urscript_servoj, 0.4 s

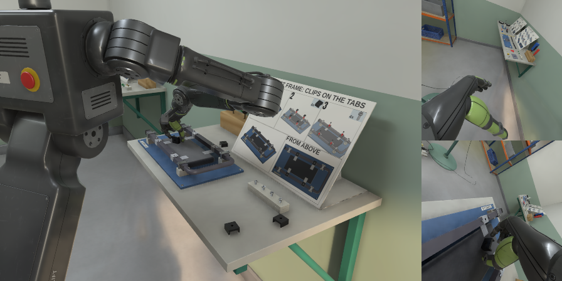R joints 56 51 -83 119 44 -44 -7, 427 -100 53, 37 -9 -92, 23 97 0, 27, tips 15 18 125, 15 76 125, 7 44 74, -10 40 66, -21 39 60. L joints -36 62 83 125 81 -91 89, 333 481 368, 57 -51 -65, -45 -85 27, 96, tips 15 12 123, 21 -106 124, 4 -106 125, -13 -107 122, -28 -104 102. Torso joints 463. Base. Camera -515 -598 467, 87 33 -37, 36 -93 0
servoj([0.9821, 0.8855, -1.4507, 2.0745, 0.7672, -0.7651, -0.1309]) # right
rq_move(184) # right
set_thumb([0.015, 0.018, 0.125]) # right
set_index([0.015, 0.076, 0.125]) # right
set_middle([0.007, 0.044, 0.074]) # right
set_ring([-0.010, 0.040, 0.066]) # right
set_little([-0.021, 0.039, 0.060]) # right
servoj([-0.6316, 1.0884, 1.4472, 2.1798, 1.4052, -1.5969, 1.5577]) # left
rq_move(0) # left
set_thumb([0.015, 0.012, 0.123]) # left
set_index([0.021, -0.106, 0.124]) # left
set_middle([0.004, -0.106, 0.125]) # left
set_ring([-0.013, -0.107, 0.122]) # left
set_little([-0.028, -0.104, 0.102]) # left
set_torso([0.463])
set_base([0.000, 0.000, 0.0000])

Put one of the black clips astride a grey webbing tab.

servoj([0.8266, 0.8850, -1.4123, 2.1709, 0.3262, -0.8151, -0.0043]) # right
rq_move(192) # right
set_thumb([0.015, 0.020, 0.125]) # right
set_index([0.015, 0.074, 0.125]) # right
set_middle([0.007, 0.044, 0.073]) # right
set_ring([-0.010, 0.040, 0.065]) # right
